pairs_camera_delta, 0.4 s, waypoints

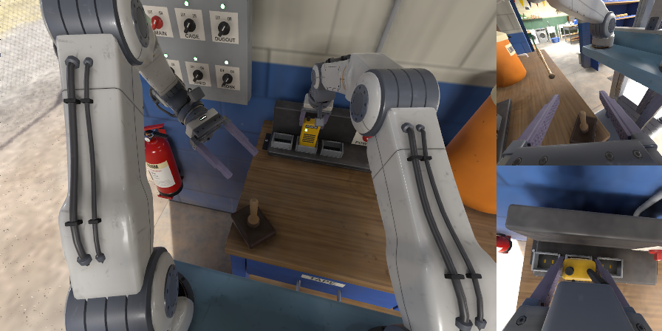R 218 -143 835, 8 34 94, 97 18 -15, 58. L -18 -10 553, 71 70 -10, -65 58 -50, 79. Camera 1569, 0 -66 -75

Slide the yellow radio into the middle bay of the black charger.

R: position x=+0 y=+7 z=+9 grip=-10 | L: position x=+0 y=+0 z=+0
